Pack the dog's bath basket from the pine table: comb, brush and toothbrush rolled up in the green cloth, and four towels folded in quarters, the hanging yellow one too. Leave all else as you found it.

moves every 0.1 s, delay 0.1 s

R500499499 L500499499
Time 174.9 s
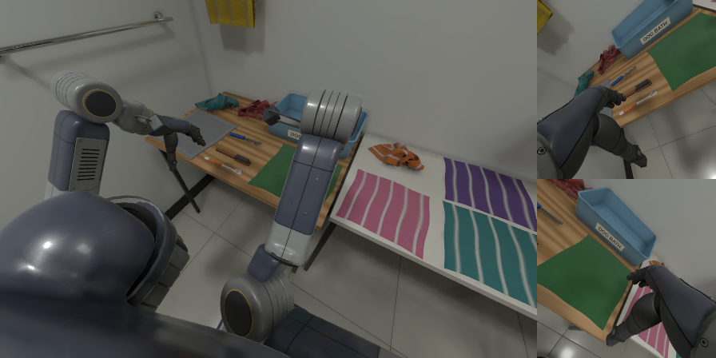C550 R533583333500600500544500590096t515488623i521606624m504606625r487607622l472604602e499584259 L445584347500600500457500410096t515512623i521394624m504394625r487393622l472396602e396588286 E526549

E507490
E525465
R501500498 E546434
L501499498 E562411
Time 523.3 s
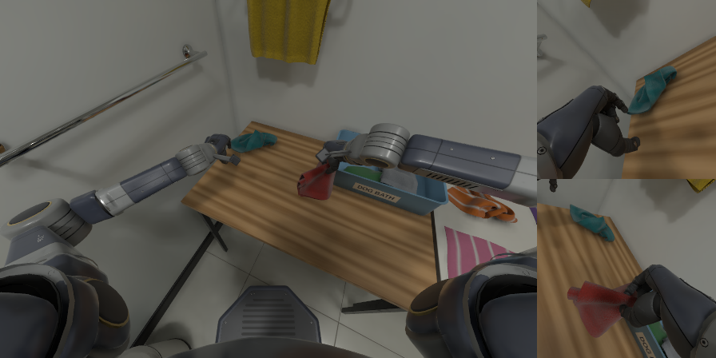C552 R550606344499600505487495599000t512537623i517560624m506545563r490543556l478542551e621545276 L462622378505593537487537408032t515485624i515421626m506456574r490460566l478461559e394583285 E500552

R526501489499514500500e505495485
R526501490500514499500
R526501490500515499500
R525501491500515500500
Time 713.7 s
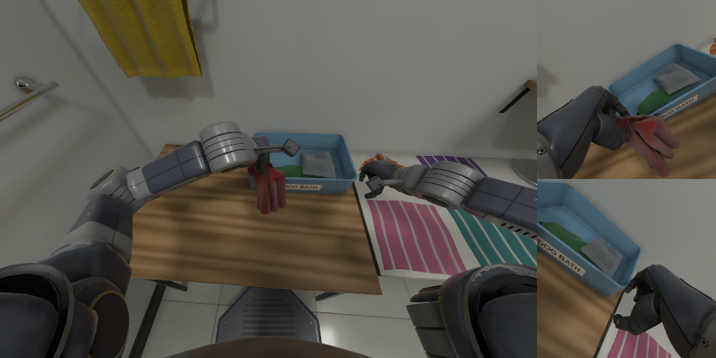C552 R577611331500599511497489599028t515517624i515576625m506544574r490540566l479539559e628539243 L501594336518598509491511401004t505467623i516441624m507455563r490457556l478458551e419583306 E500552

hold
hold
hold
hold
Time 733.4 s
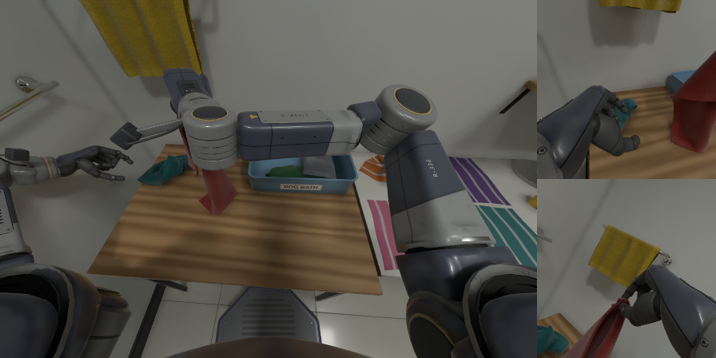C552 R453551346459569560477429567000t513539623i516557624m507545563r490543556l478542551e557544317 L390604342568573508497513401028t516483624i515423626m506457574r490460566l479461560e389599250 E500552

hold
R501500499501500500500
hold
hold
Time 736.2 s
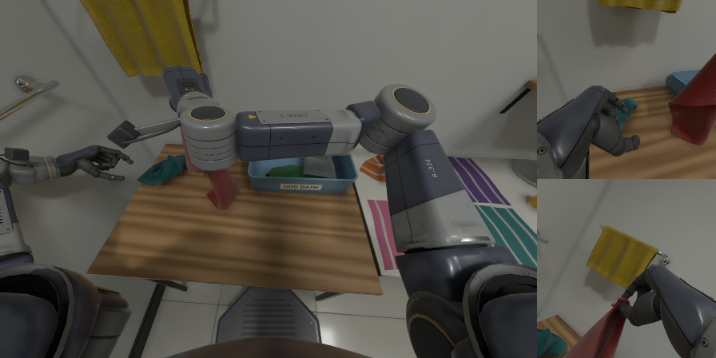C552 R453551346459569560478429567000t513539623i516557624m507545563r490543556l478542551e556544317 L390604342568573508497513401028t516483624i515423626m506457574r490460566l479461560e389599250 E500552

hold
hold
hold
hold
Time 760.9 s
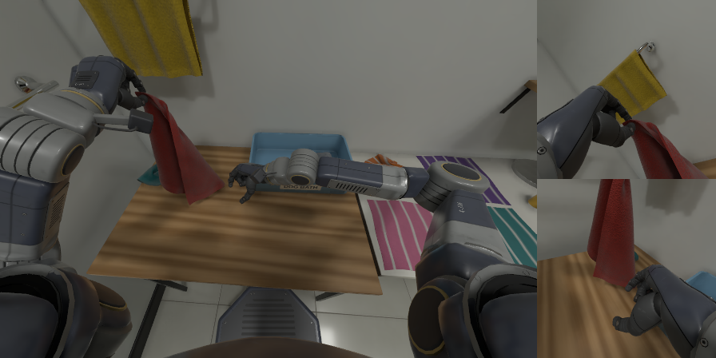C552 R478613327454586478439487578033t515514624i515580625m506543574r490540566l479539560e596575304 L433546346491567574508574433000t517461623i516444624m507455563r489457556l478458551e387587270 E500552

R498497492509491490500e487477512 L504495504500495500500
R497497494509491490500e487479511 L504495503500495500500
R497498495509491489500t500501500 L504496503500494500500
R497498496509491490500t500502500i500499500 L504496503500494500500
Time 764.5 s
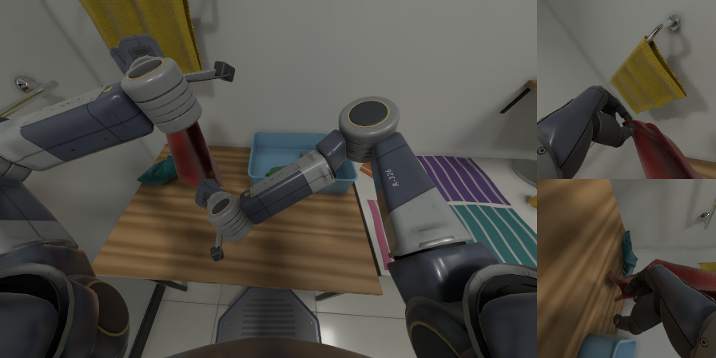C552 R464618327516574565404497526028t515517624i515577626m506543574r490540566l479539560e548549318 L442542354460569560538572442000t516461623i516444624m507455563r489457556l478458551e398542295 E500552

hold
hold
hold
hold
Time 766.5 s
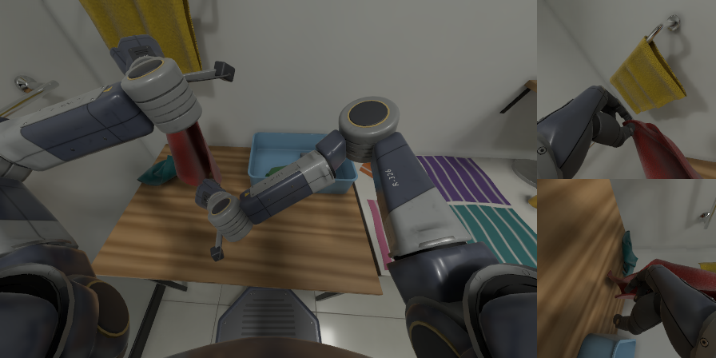C552 R464618327516574565404497526028t515517624i515577626m506543574r490540566l479539560e548549318 L442542354460569560538572442000t516461623i516444624m507455563r489457556l478458551e398542295 E500552

R500506499506492497500
R499508499506491497500
R499508499506491497500
R499507499507491497500
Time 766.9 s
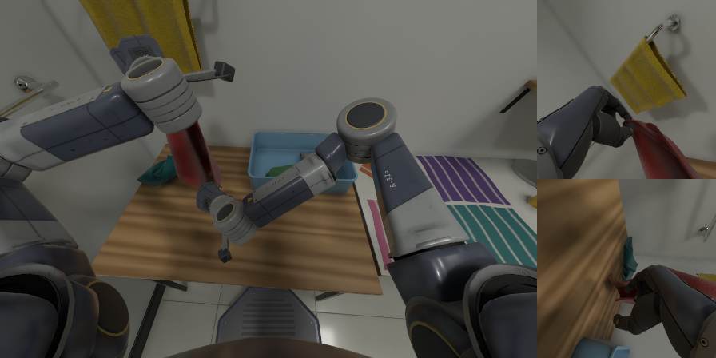C552 R464621327511569572401500515028t515517624i515577626m506543574r490540566l479539560e547550318 L442542354460569560538572442000t516461623i516444624m507455563r489457556l478458551e398542295 E500552

R500507499507491497500e499500500
R500508499507491497500e499500500
R500507500506492498500e500502500
R500504499503495499500e500500500
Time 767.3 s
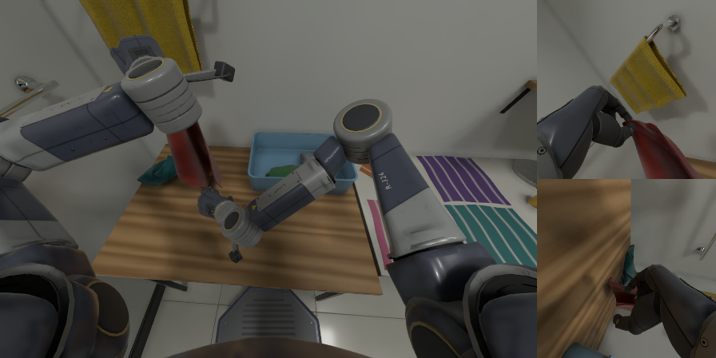C552 R463624327504560580400503502028t515517624i515577626m506543574r490540566l479539560e547551318 L442542354460569560538572442000t516461623i516444624m507455563r489457556l478458551e398542295 E500552

hold
hold
hold
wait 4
R497502508501497496500i500499500
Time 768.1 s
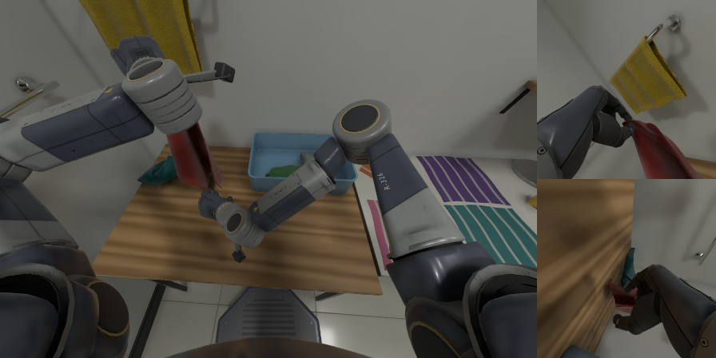C552 R463625327502559581400504499028t515517624i515577626m506543574r490540566l479539560e547551318 L442542354460569560538572442000t516461623i516444624m507455563r489457556l478458551e398543295 E500552

R494504517501494492500t500501500
R494504520501494490500
R494504518501493490500i500499500
R495503516500493491500
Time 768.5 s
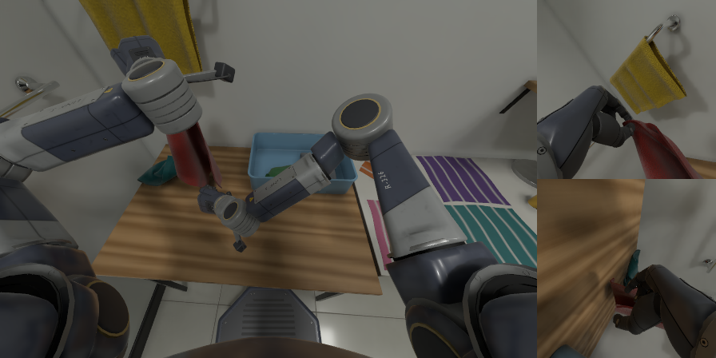C552 R460627334503558582401514493027t515518625i515576626m506543574r490540566l479539560e545547317 L442542354460569560538572442000t516461623i516444624m507455563r489457556l478458551e398543295 E500552

R496502515500494492500t500501500i500499500
R497501514500496495500
R498502513i500499500
R498502512t500505499i500494499m500500499r500500499l500500499
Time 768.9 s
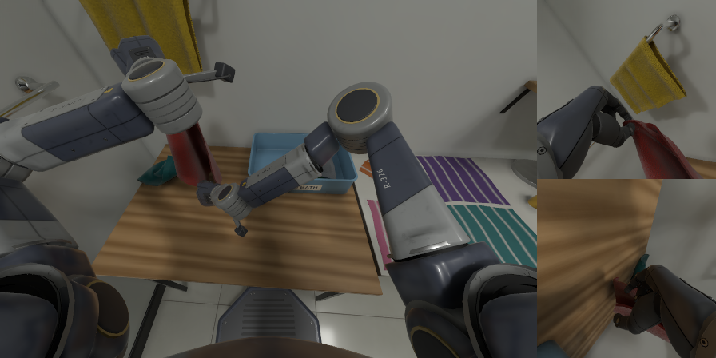C552 R458628341502557582405526485026t515518625i515575626m506543574r490540566l479539560e542543316 L442542354460569560538572442000t516461623i516444624m507455563r489457556l478458551e398542295 E500552

R499502510t500502500i500498500m500501500r500499500l500499500
R499501509t500504499i500496499m500501500r500499500l500500499
R500500508t500499500i500501500m500500501r500500501l501500500
hold
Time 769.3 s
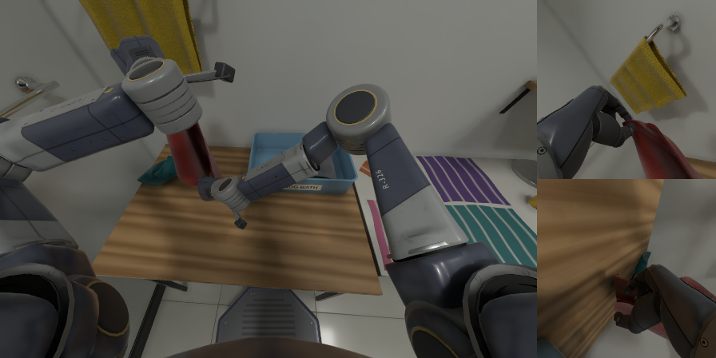C552 R457629346502557582405526484022t515521624i515572625m506544574r490540566l478539559e542544316 L442542354460569560538572442000t516461623i516444624m507455563r489457556l478458551e398542295 E500552

R501499501l500500501
hold
hold
hold
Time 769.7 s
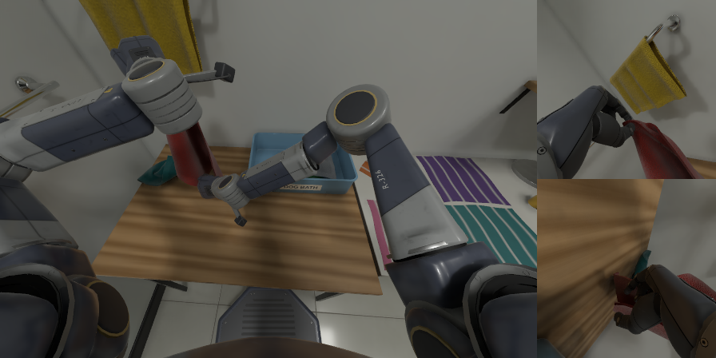C552 R457629347502557582405526484022t515521624i515573625m506543574r490540566l479539560e542544316 L442542354460569560538572442000t516461623i516444624m507455563r489457556l478458551e398542295 E500552

hold
hold
hold
hold
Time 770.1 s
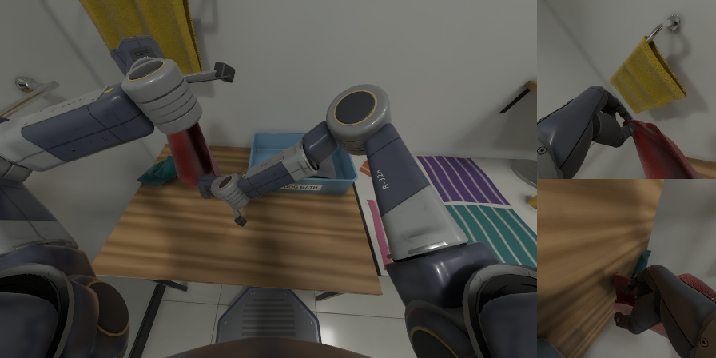C552 R457629347502557582405526484023t515520624i515573625m506543574r490540566l479539560e542544316 L442542354460569560538572442000t516461623i516444624m507455563r489457556l478458551e398542295 E500552

R501500499
hold
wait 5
Rt500505500i500496500m500500499r500500499l500500499
Rt500500501i500501500m500500499
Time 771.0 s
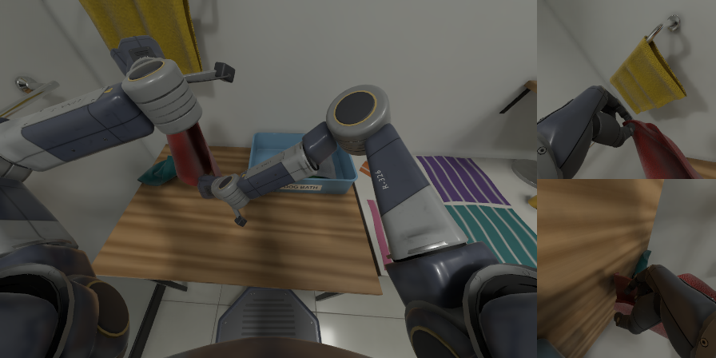C552 R457629347502557582405526484022t515521624i515573625m506543574r490540566l479539560e542544316 L442542354460569560538572442000t516461623i516444624m507455563r489457556l478458551e398542295 E500552

Rt500505500i500496500
Rt500501500i500499500m500500501l501500500
Rt500502500
Rt500507499i500495499m500500499r500500499l500500499
Rt500501500i499500500m500501500r500500501l500500501
Rt500504499i500496499m500500499r499500500l500500499
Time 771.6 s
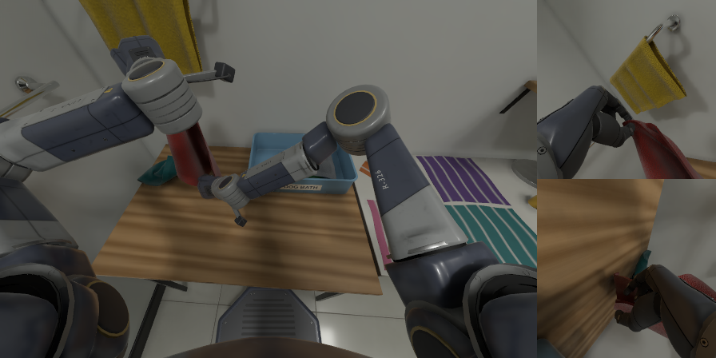C552 R457629347502557582405526484016t515526624i516569625m506543574r490540565l479539559e542544316 L442542354460569560538572442000t516461623i516444624m507455563r489457556l478458551e398542295 E500552

Rt500499500i500502500m500500501r500500501l500500501
Rt500504500i500497500m500500499r500500499l500500499
Rt500500501m500500501r500500501l500500501
hold
Rt500501500i500499500m500500501r500500501
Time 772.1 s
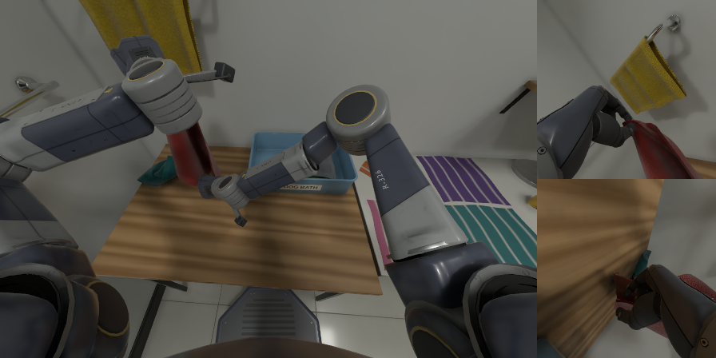C552 R457629347502557582405526484011t515529625i515566625m506543574r490540566l479539560e542544316 L442542354460569560538572442000t516461623i516444624m507455563r489457556l478458551e398542295 E500552

Rt500507498i500495499m500500498r500500498l500500498
Rt500502500i500497501m500501500r500500499l501500500
Ri500498501m500500501
Rt500501500i500499500m500500501l500500501
Rt500501500i500498500r500500501
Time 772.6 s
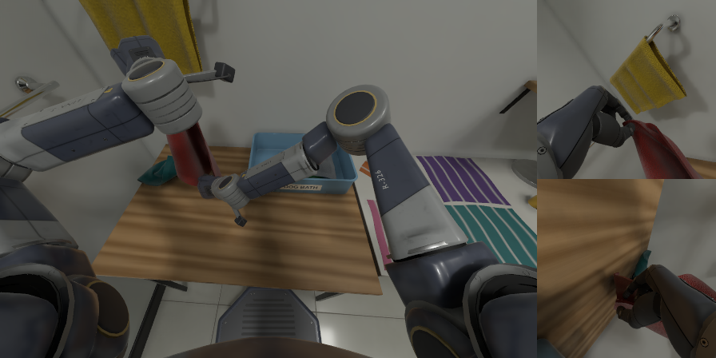C552 R457629347502557582405526484006t515532624i516563625m506543574r490540566l479539560e542544316 L442542354460569560538572442000t516461623i516444624m507455563r489457556l478458551e398542295 E500552

Ri500497499
Rt500505498i501493498m500500499r500500499l500500499
Rt500499500i500499500m500500501r500501500l501500500
Rt500504499i500497499m500500499r500500499l501500499
Rt501507498i501494498m500500497r500500497l501500498
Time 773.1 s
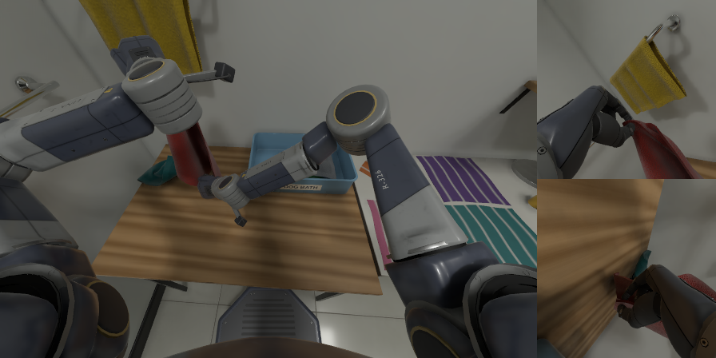C552 R457629347502557582405526484002t515534623i516559625m506543574r490540566l479539559e542544316 L442542354460569560538572442000t516461623i516444624m507455563r489457556l478458551e398542295 E500552

Rt501510497i502490497r500500497
Ri501493498m500500497r500500497l501500497
Rt500507498m500500497r500500497
Rt500508498i501493498m500500497l500500498
Rm500500497r500500497l500500498
Rt500509497m500500497l500500498
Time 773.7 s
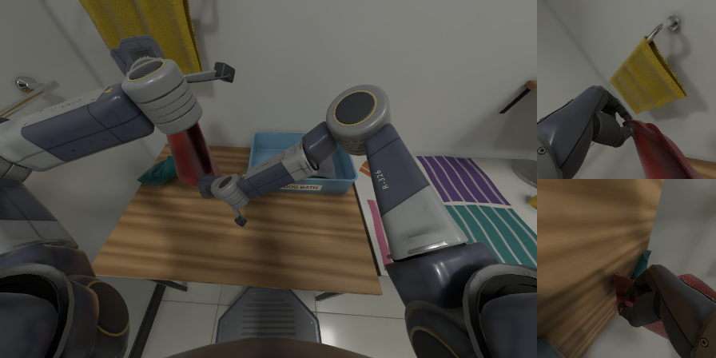C552 R457629347502557582405526484000t516537623i517555624m507544568r490540561l479539555e542544316 L442542354460569560538572442000t516461623i516444624m507455563r489457556l478458551e398542295 E500552

Ri501492497m500500497r500501497l500501498
Rm500500497l500501498
Rl500501498
Rm500501498r499501499
Rr499501499l500501499
hold
Rr500501499l500501499
hold
Rr500502499
hold
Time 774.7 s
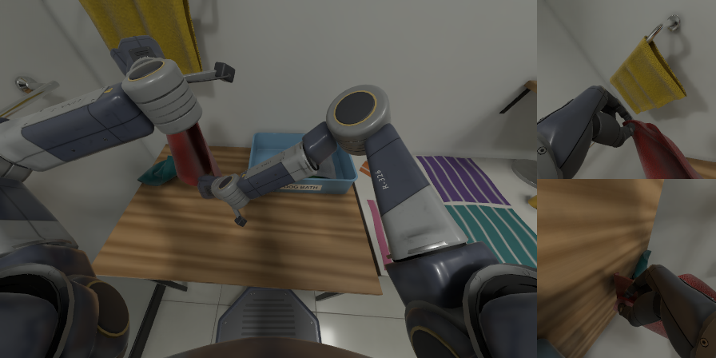C552 R457629347502557582405526484000t516537623i516555624m507545563r490543556l478542551e542544316 L442542354460569560538572442000t516461623i516444624m507455563r489457556l478458551e398542295 E500552

hold
R504496496497501500500e503498500 L495500502500506500500
R506493493493502500500e508494500 L490501504499513500500
R506491492491502500500e510492500 L487502504498515499500
R506490491491502501500e509490499 L488503504499515499500
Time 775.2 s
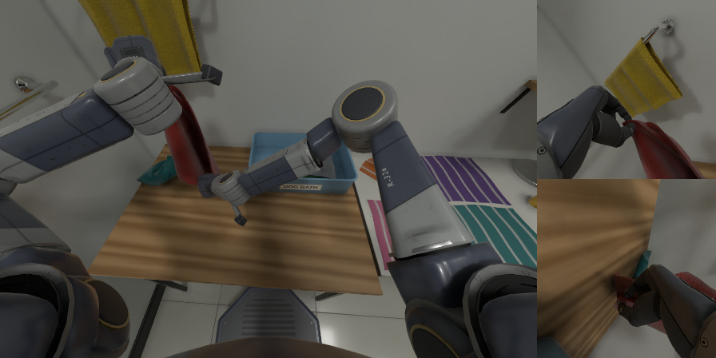C552 R458627345503563578404525484000t516537623i516555624m507545563r490543556l478542551e544542316 L439543356468570563531571437000t516461623i516444624m507455563r489457556l478458551e392546289 E500552

R506489491491502501500e507487498 L490505505499516500500
R506488491491502500500 L492506506499516500500
R506487491492503500500e508489498 L492507507499515499500
R505487490492503501500e513496500 L493508507499515499500
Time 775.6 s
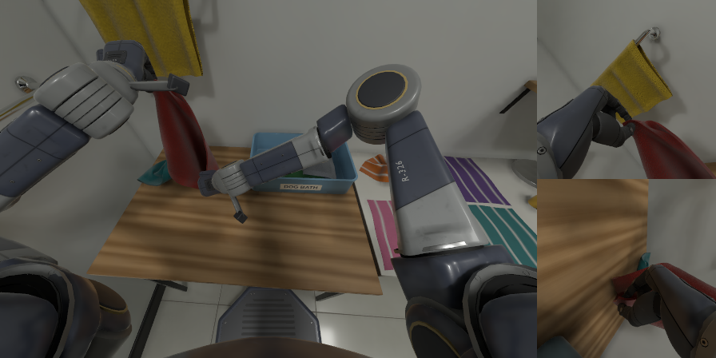C552 R461623341505573568404522484000t516537623i516555624m507545563r490543556l478542551e547536315 L435546359483572567516569430000t517461623i516444624m507455563r489457556l478458551e383557276 E500552

R505486490491502501500 L495509507499516500500
R504486490491502500500 L496509508499516500500
R503485489491502500500 L496510508499515499500e496513480
R503485488491502501500 L497510508498515499500
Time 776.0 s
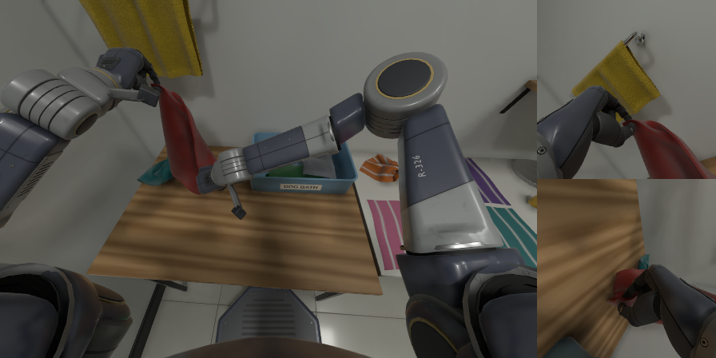C552 R462618337507581558403519485000t516538623i516555624m507545563r490543556l478542551e551533314 L433550363500574568499568426000t517461623i516444624m507455563r489457556l478458551e379566265 E500552

R503484488490503502500 L500511509497515501500
R503482488489503502500 L502513510496514502500
R502479486488503502500 L502515511495513502500
R502478483488503502500 L502517512494513503500
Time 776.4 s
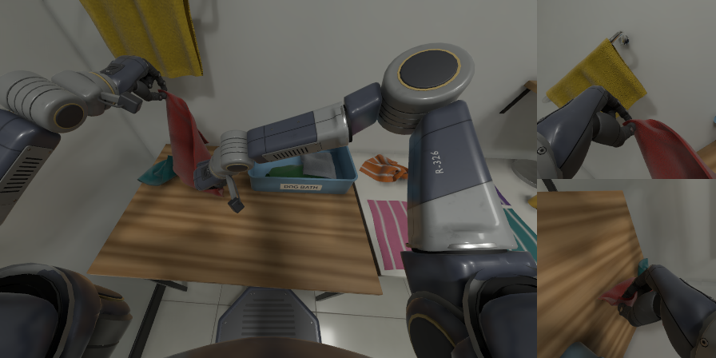C552 R463611332507589544402514486000t516538623i516555624m507545563r490543556l478542551e556530314 L433556368513577562482563425000t517461623i516444624m507455563r489457556l478458551e378567260 E500552

R502477482488503503500e514508502 L504519512494513503500
R502475482488503503500e514509502 L505521512495513503500
R502475483488503502500 L506523513495513502500
R502474484488503502500 L507524513494513502500
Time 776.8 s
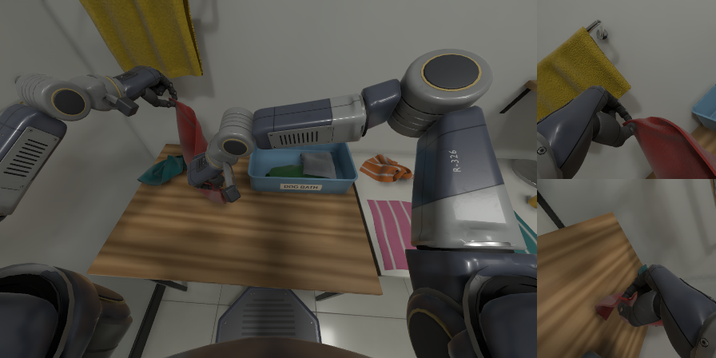C552 R464600323505596527401508488000t516538623i516555624m507545563r490543556l478542551e562531314 L434565373521583552465556425000t518461623i516444624m507455563r489457556l478458551e379568264 E500552

R502475486488503503500 L507524512494513503500
R502476489488503503500 L507525511495513503500e510508520
R502478492488503503500 L507525510495513503500
R501480495488503503500 L507525509495512503500
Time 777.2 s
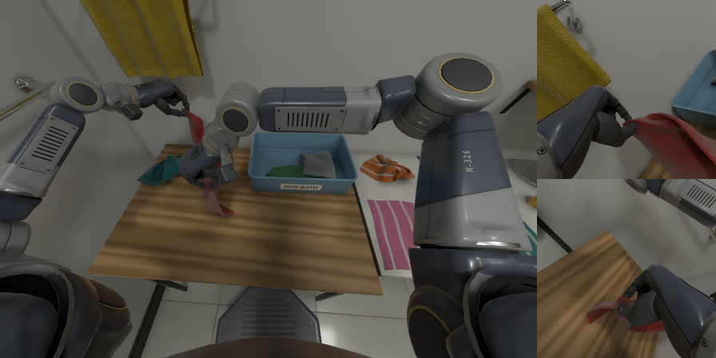C552 R464590317501600509400502492000t515538623i516555624m507545563r490543556l478542551e566532313 L437577379527588539449548429000t518461623i516444624m507455563r489457556l478458551e383572272 E500552

R500482499489504502500e502504501 L508524508496510504500
R499482502490504502500e500501500 L509524507496508504500
R498482503491505502500 L509524506496508504500
R496483505491505502500 L509525506497508505500
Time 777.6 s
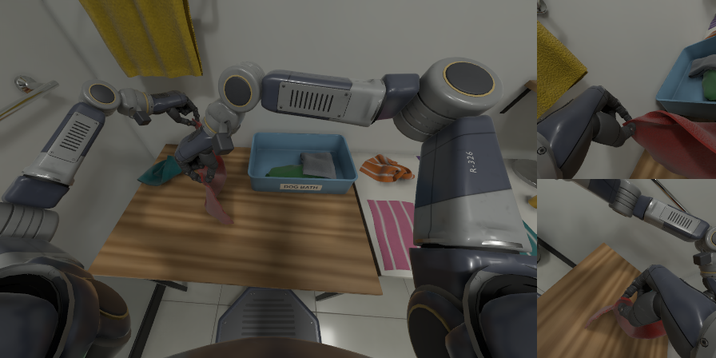C552 R463582317498600493400498498000t515538623i516555624m507545563r490543556l478542551e567533314 L440588382528592529436540434000t518461623i516444624m507455563r489457556l478458551e388575280 E500552

R494485508491505502500 L511526506497507505500
R493486510491505503500 L512527506497507504500e512502516
R492485512491505503500 L512527506497507504500
R491486513491505502500 L512527505497507505500
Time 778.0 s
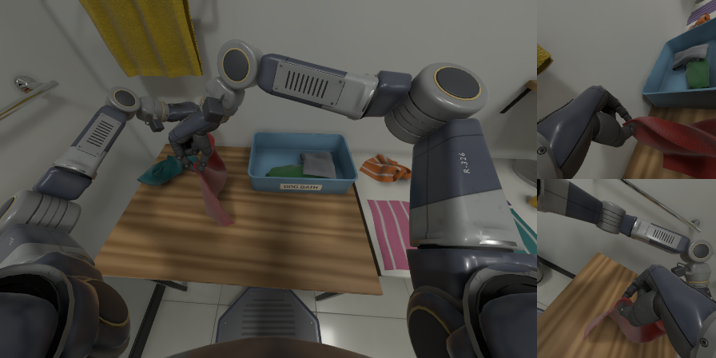C552 R460575321493598479400494506000t515538623i516555624m507545563r490543556l478542551e565535314 L445601385524595521427533440000t518461623i516444624m507455563r489457556l478458551e393577286 E500552

R489487515491505502500 L513528504497508505500
R488487518492505503500 L513528504497508504500
R488488521492505503500e481504502 L514528503496507504500
R490490520492504502500 L514527502497507504500
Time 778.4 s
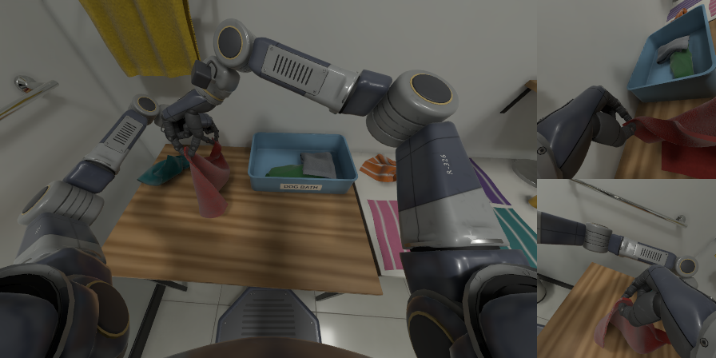C552 R455569328488593467401492515000t515538623i516556624m507545563r490543556l478542551e559538316 L450613387521597514418525448000t518461623i516445624m507455563r489457556l478458551e399579293 E500552

R494493512495503501500 L509516501499504503500
hold
hold
L501498498500500500500
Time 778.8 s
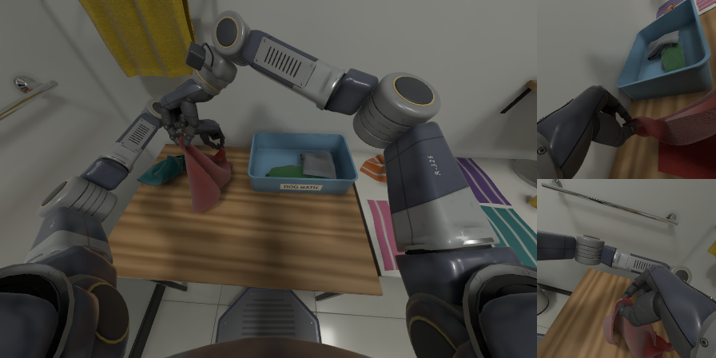C552 R452567332485591461402492518000t515538623i516556624m507545563r490543556l478542551e554539316 L453620387518598511415521452000t518462623i516445624m507455563r489457556l478458551e404580297 E500552

hold
hold
hold
hold
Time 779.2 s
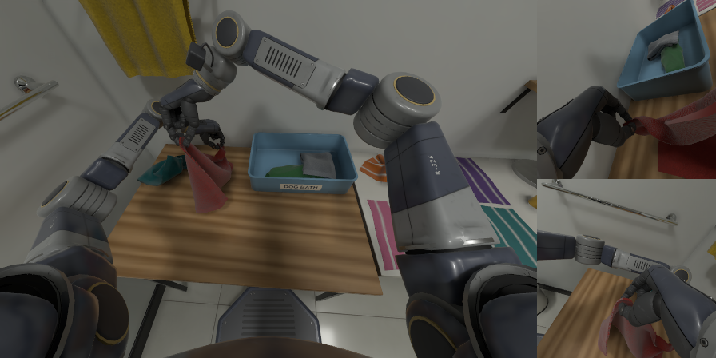C552 R452567332485591461402492518000t515538623i516556624m507545563r490543556l478542551e554539316 L453620387518598510415521452000t518462623i516445624m507455563r489457556l478458551e404580297 E500552

hold
hold
hold
hold
